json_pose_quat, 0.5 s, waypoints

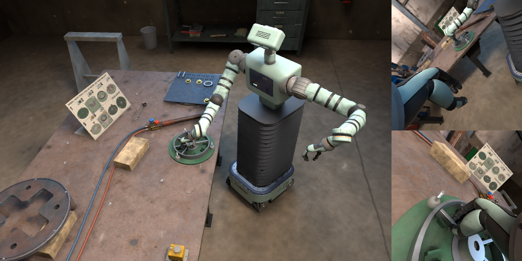R 617 -118 37, 6 1 -100, 41 -91 1, 3, tips 13 31 104, 17 47 105, 3 46 106. L 299 519 242, 0 0 -100, -64 77 0, 19, tips 13 -24 104, 18 -56 106, 3 -55 105. Base. Camera 1301 1000 1361, -42 -61 -67, -79 62 -7
{"right": {"position": [0.617, -0.118, 0.037], "rotation": [0.000, 0.977, 0.211, 0.031], "gripper": 0.003, "thumb": [0.013, 0.031, 0.104], "index": [0.017, 0.047, 0.105], "middle": [0.003, 0.046, 0.106]}, "left": {"position": [0.299, 0.519, 0.242], "rotation": [0.000, 0.342, -0.940, -0.002], "gripper": 0.019, "thumb": [0.013, -0.024, 0.104], "index": [0.018, -0.056, 0.106], "middle": [0.003, -0.055, 0.105]}, "base": [0.000, 0.000, 0.000]}

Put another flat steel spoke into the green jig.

{"right": {"position": [0.617, -0.118, 0.049], "rotation": [-0.001, 0.977, 0.211, 0.030], "gripper": 0.008, "thumb": [0.013, 0.029, 0.103], "index": [0.018, 0.050, 0.104], "middle": [0.003, 0.048, 0.105]}, "left": {"middle": [0.004, -0.055, 0.105]}}
